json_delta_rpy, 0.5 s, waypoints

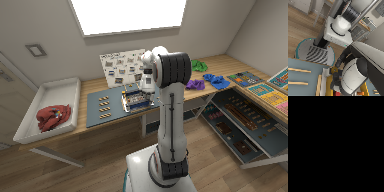R 480 -86 84, 0 0 -100, -93 36 0, 8, tips 21 45 154, 25 85 156, 9 64 89, -15 61 79, -32 59 72. Base. Camera 16 129 669, 64 -23 -74, -34 -94 0

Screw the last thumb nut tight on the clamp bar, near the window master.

{"arm": {"position": {"x": 0.3, "y": -1.1, "z": -1.3}, "rotation": {"roll": 0.0, "pitch": 0.0, "yaw": -0.1}, "grip": 0.11, "thumb": {"thumb_x": 2.5, "thumb_y": -5.1, "thumb_z": 0.0}, "index": {"index_x": -0.9, "index_y": 7.8, "index_z": 0.1}, "middle": {"middle_x": 0.0, "middle_y": -2.7, "middle_z": 12.0}, "ring": {"ring_x": 0.1, "ring_y": -3.1, "ring_z": 7.6}, "little": {"little_x": 0.7, "little_y": -1.9, "little_z": 6.6}}, "base": {"forward": -0.1, "left": 0.0, "turn_left": 0.0}}
